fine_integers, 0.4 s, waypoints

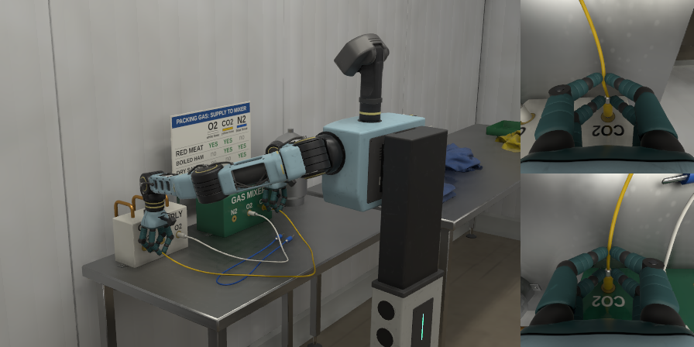R 582 -170 68, 1 0 -100, -13 99 0, 1, tips 18 -6 129, 19 11 129, -19 12 131, -19 -9 130. L 557 394 67, 1 0 -100, -5 100 0, 1, tips 18 4 131, 19 -14 130, -19 -10 129, -19 11 129. Base. Camera -1052 1528 829, 69 -68 -26, -71 -71 -1
58247,-17000,6764,-2021,31207,15,75,1828,-625,12948,1857,1070,12942,-1857,1222,13112,-1857,-930,13013,55697,39440,6672,-811,31306,-16,117,1796,372,13051,1857,-1365,13044,-1857,-984,12907,-1857,1127,12908,0,0,0

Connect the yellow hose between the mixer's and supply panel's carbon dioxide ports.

59491,-16891,6633,-1992,31144,6,0,1829,1554,11653,1857,-2109,10847,-1857,-2474,10611,-1857,2426,10624,57039,39542,6461,-789,31243,6,0,1822,-2086,11484,1857,2297,10668,-1857,2098,10842,-1857,-1955,10854,23,3,-12
